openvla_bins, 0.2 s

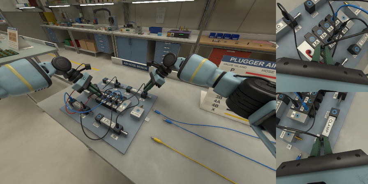R 49 -18 564, -58 64 50, -8 -65 75, 12. L -232 5 537, 58 59 56, 6 65 -75, 12. Base. Head -1 41. Camera 427, 0 -76 -65

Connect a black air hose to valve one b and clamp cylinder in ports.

128 130 129 127 128 128 0 128 130 129 128 127 127 0 128 128 128 128 128
